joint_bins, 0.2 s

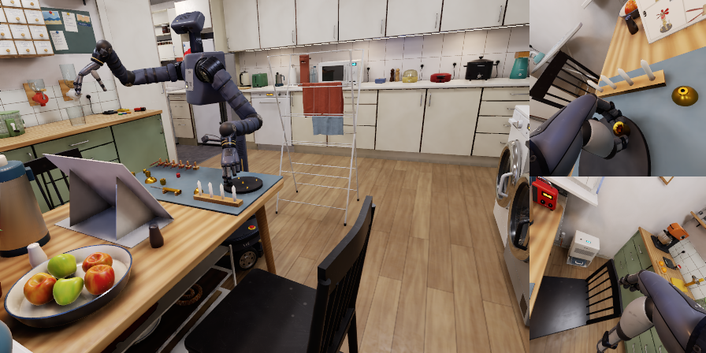R joints 85 19 -57 90 50 -103 55, 607 -62 1187, 0 0 -100, 100 0 0, 96, tips 15 -12 123, 21 106 124, 4 106 125, -13 107 122, -28 104 102. L joints -31 18 50 109 18 -65 27, 225 618 800, -1 0 -100, -48 -88 0, 18, tips 16 -30 124, 24 -64 125, 6 -62 125, -10 -40 63, -21 -39 57. Torso joints 739. Base. Camera 719 1752 1270, -48 -80 -35, -84 53 -7

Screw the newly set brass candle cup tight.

128 129 128 128 128 128 128 255 128 128 128 128 128 128 128 128 128 128 128 128 128 128 128 93 154 126 112 210 168 51 9 128 127 128 128 129 127 128 129 128 128 128 127 128 127 126 128 128 128 128
